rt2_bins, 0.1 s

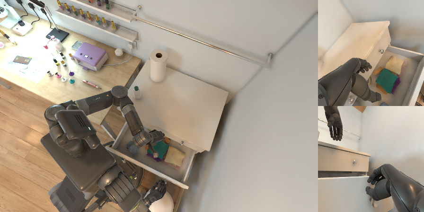R 195 -353 115, 86 28 -43, 51 -43 74, 11, tips 15 35 123, 21 60 125, 4 62 125, -12 62 122, -28 64 110. L 327 -179 347, -15 -6 -99, -97 18 14, 79, tips 15 0 125, 21 -94 126, 4 -94 126, -13 -95 122, -28 -96 106. Base. Camera 148 -302 1397, 33 25 -91, 69 -73 5

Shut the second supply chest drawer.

0 129 130 125 128 128 128 234 128 120 130 129 133 129 128 129 129 128 128 128 128 128 128 129 129 134 129 128 125 45 128 128 128 128 128 128 128 128 128 128 128 128 128 128 128 128 128 128
